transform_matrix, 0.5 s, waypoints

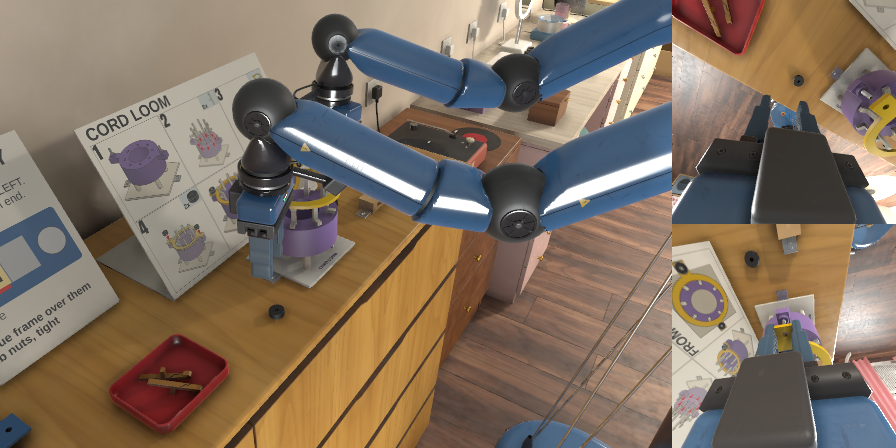R 678 3 1168, 3 9 -100, -94 34 0, 23. L 696 280 1171, 4 0 -100, 4 -100 0, 38. Camera 464 869 1676, 18 -80 -58, -97 -23 2
right matrix: -0.336 -0.941 0.026 0.678 -0.937 0.337 0.086 0.003 -0.090 0.005 -0.996 1.168; gripper: 0.023
left matrix: 0.998 0.042 0.043 0.696 0.042 -0.999 0.000 0.280 0.043 0.002 -0.999 1.171; gripper: 0.038

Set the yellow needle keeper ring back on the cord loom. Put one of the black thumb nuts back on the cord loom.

right matrix: -0.338 -0.941 0.014 0.678 -0.941 0.338 0.028 0.004 -0.031 -0.004 -1.000 1.166; gripper: 0.010
